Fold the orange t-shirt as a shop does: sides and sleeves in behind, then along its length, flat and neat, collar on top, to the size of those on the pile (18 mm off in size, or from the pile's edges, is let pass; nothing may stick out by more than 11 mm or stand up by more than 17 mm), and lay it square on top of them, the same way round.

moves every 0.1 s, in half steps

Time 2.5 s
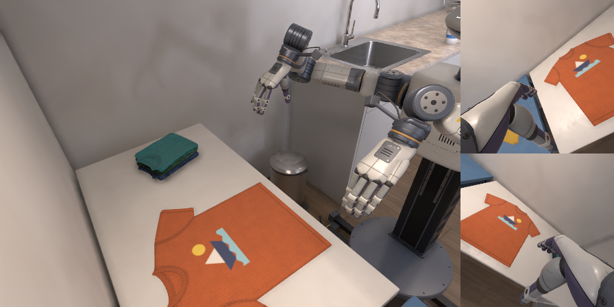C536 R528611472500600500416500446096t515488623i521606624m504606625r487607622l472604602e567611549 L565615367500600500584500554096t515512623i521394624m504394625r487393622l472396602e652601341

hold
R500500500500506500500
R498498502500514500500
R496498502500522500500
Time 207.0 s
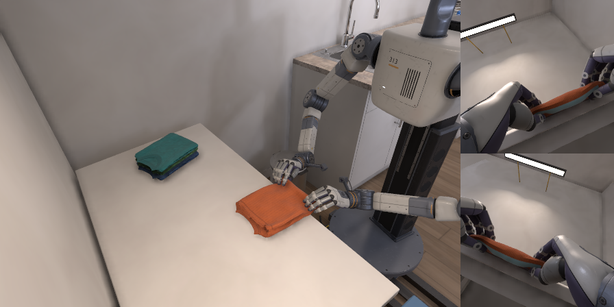C536 R536688458447533422471406480004t515535625i522554626m503554627r488550623l472549609e592661571 L554688431407534485531593519003t515465625i522446626m504446627r487450623l473451609e668666396

R504478502507500488500r500496498 L504480502507500488500
R504470504509500484500 L504472502509500486500
R504464504511500481500 L504464502511500483500
R504460504511502481500e537506520 L506458504511500481500
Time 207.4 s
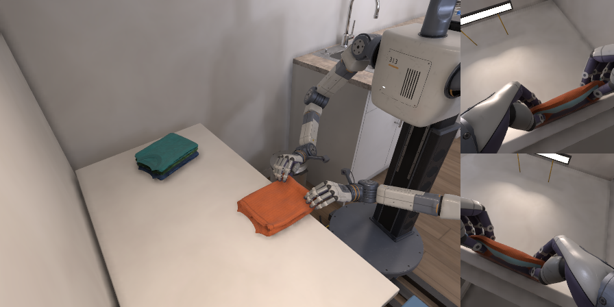C536 R537683459451544424461412474004t515535625i522554626m503553626r487547622l472549609e595660576 L555683431411544487540588525003t515465625i522446626m504447626r488453622l473451609e672665395

R506456504511502481500e549514512 L506454504513500479500e511490485
R508454504511500481500r501498499e544514506 L506454504513500481500r500502499
R506452502511498483500e507494514 L504454502511500483500
R504450502509498484500 L504454502509500484500
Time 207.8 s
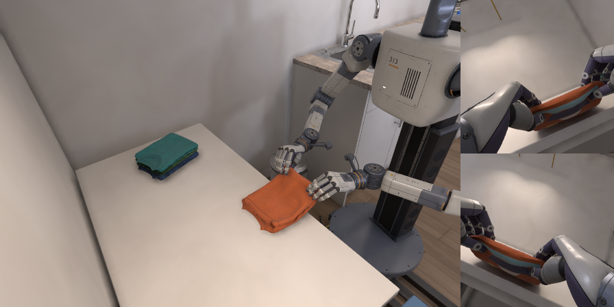C536 R539674460458556428450420468004t515535625i522554626m503553626r488547621l472549609e601662579 L556674432418556492551580533003t515465625i522446626m504447626r487453622l473451609e674663392

R502448502511500481500 L504450502511500481500
R504450504513500479500 L504448504511500481500
R506450504513500479500 L504446504511500481500
R506448504513500481500 L504446504511500481500
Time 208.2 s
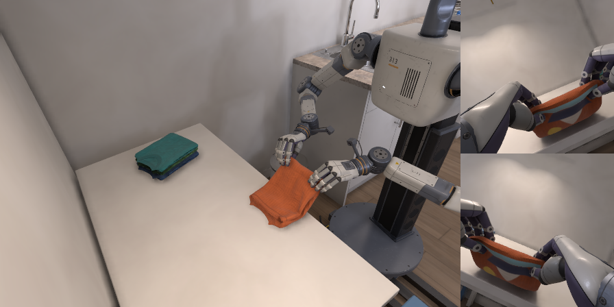C536 R540664461466566433440430461004t515535625i522554626m503553626r488547621l472549609e585649584 L558664433426567497561570539003t515465625i522446626m504447626r487453622l473451609e671662390

R506446504511500481500 L504444504511500481500e463490488
R506446504511500483500 L504444504511500483500e459490488
R506448504511500483500 L506446504511500483500e458492492
R504450504509500484500 L506450504509500484500e458492498
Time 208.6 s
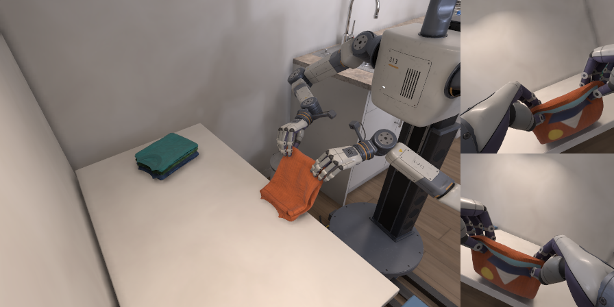C536 R542653461474575439432441456004t515535625i522554626m503553626r488547621l472549609e574638585 L559653434434575503569558544003t515465625i522446626m504447626r487453622l473451609e663660388

R504450504509500484500 L504450502509500486500e454492500
R504452502509500486500 L502452502509500488500e454492500
R504456502509500488500 L502456502507500488500e452492502
R504458502507500488500 L504458502505500488500e454490504
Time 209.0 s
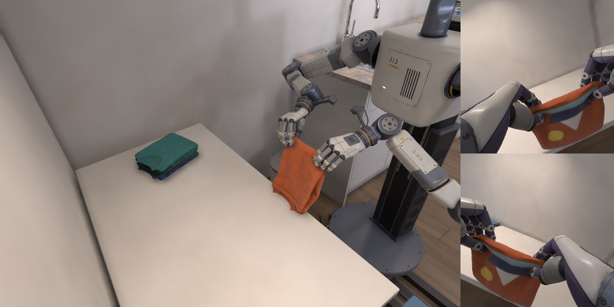C536 R543644462482581445427451453004t515535625i522554626m503553626r488547621l472549609e567630583 L560643435442581507574548547003t515465625i522446626m504447626r487453622l473451609e654658388

R504460502506500490500 L504460504505500488500e456490506
R504466502506500492500 L502466502506500490500e460490506
R502470502506500492500 L502470502506500492500e464490506
R502474500504500492500 L502474500506500494500
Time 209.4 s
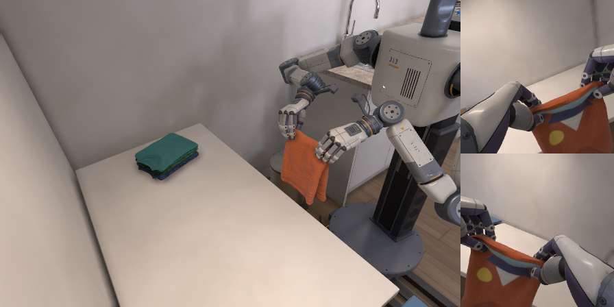C536 R544637463487585448423458451004t515535625i522554626m503553626r488547621l472549609e562625582 L561636435448585511577541549003t515465625i522446626m504447626r487453621l473451609e646656389

R502478500504500494500 L502478502504500494500
R502484500 L502484502
R500488502502500498500 L500490500502500498500
L500496500
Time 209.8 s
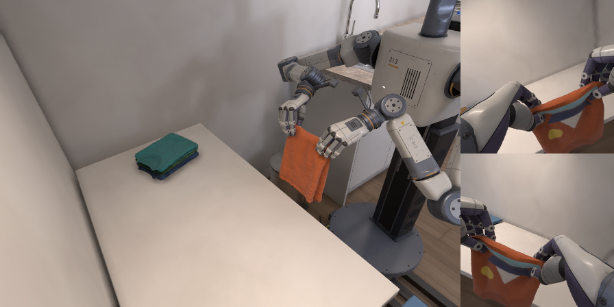C536 R544633463490586450422462450004t515535625i522554626m503553626r488547621l472549609e560622581 L561633436451586513578538550003t515465625i522446626m504447626r487453621l473451609e641655390

L500498500
hold
hold
hold
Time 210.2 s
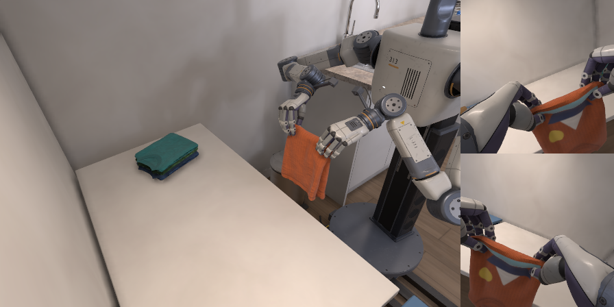C536 R544633463490586450422462450004t515535625i522554626m503553626r488547621l472549609e560622581 L561633436451586513578537550003t515465625i522446626m504447626r487453621l473451609e641655390

hold
hold
hold
hold
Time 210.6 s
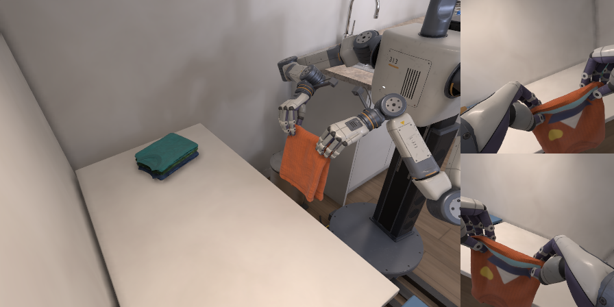C536 R544633463490586450422462450004t515535625i522554626m503553626r488547621l472549609e560622581 L561633436451586513578537550003t515465625i522446626m504447626r487453621l473451609e641655390

hold
hold
hold
hold
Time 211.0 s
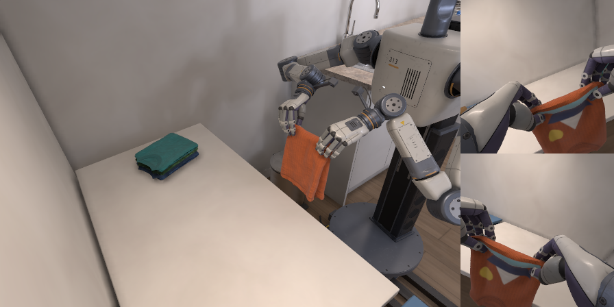C536 R544633463490586450422462450004t515535625i522554626m503553626r488547621l472549609e560622581 L561633436451586513578537550003t515465625i522446626m504447626r487453621l473451609e641655390

hold
hold
hold
hold
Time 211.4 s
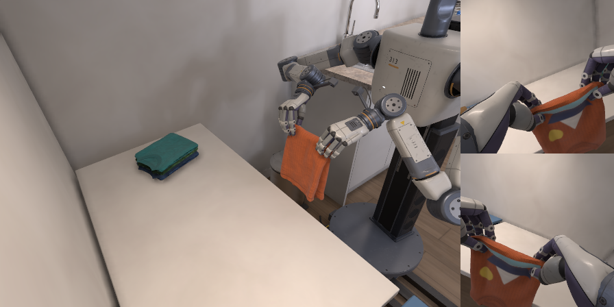C536 R544633463490586450422462450004t515535625i522554626m503553626r488547621l472549609e560622581 L561633436451586513578537550003t515465625i522446626m504447626r487453621l473451609e641655390

hold
hold
hold
hold
